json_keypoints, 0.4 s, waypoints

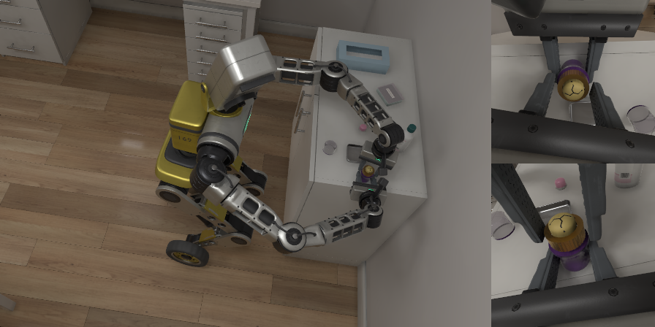R 547 38 16, -7 92 -39, 100 8 0, 38. L 546 40 58, 0 0 -100, -99 14 0, 48. Base. Camera 235 -791 1289, -7 51 -86, 97 25 7
{"right": {"points": [555.4, -72.5, 62.8, 517.7, 35.3, 16.0, 575.4, 39.9, 15.9]}, "left": {"points": [546.6, 39.8, 177.6, 512.8, 44.3, 57.7, 579.7, 35.1, 57.5]}, "base": [0.0, 0.0, 0.000]}

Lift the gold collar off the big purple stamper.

{"right": {"points": [555.2, -72.8, 62.8, 536.4, 36.6, 16.0, 556.8, 38.2, 15.9]}, "left": {"points": [546.5, 40.1, 177.4, 535.0, 41.5, 57.5, 557.2, 38.4, 57.4]}}
